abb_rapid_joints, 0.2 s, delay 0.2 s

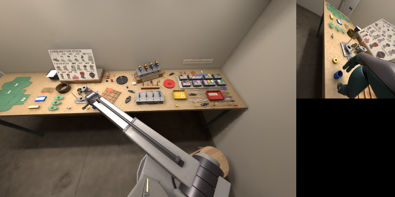R joints -72 82 272 1 -46 0, 292 822 904, -1 -1 -100, 31 95 -1, 42, tips 15 19 122, 24 76 123, 6 76 123, -8 32 78, -18 32 70. Torso joints 709. Base. Camera 21 199 1678, 54 19 -82, 34 -94 0
MoveAbsJ [-72.3,82.2,272.3,0.6,-45.8,0.4], vmax, fine, tool0;
g_MoveTo 41.7;
Set_thumb [15.1,19.3,122.0];
Set_index [23.8,76.0,122.8];
Set_middle [6.4,76.0,122.9];
Set_ring [-8.3,31.6,78.0];
Set_little [-18.4,32.2,70.2];
Set_torso [708.9];
Set_base [0.0,0.0,0.0];

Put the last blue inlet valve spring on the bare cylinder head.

MoveAbsJ [-72.3,82.1,272.4,0.7,-45.6,0.2], vmax, fine, tool0;
g_MoveTo 41.5;
Set_thumb [15.4,19.5,122.0];
Set_index [23.8,75.7,122.8];
Set_middle [6.4,75.5,122.9];
Set_ring [-9.1,31.4,77.8];
Set_little [-18.0,32.7,70.1];
